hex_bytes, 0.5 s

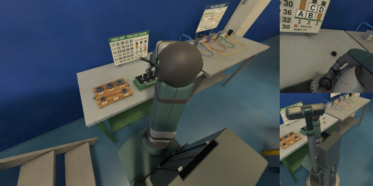R 73 489 635, -28 95 12, 41 0 91, 12, tips 18 28 107, 17 65 108, 6 45 63. Base. Camera 1462, 0 78 62, 100 0 0

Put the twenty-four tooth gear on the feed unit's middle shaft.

7D57F18727FD7E57E3FFF800800800800800800800800800800800800
